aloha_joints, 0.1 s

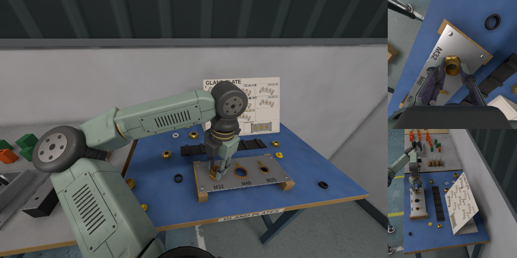R joints -46 106 59 129 57 102 -35, 507 -121 961, 0 0 -100, 83 55 0, 30. Torso joints 578. Base. Camera 243 -11 1323, 81 -11 -58, -13 -99 0
[-0.811, 1.854, 1.029, 2.256, 0.997, 1.783, -0.603, 0.25, 0.578, 0.000, 0.000, 0.000]

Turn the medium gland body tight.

[-0.804, 1.842, 1.024, 2.258, 1.004, 1.794, -0.105, 0.17, 0.578, 0.000, 0.000, 0.000]
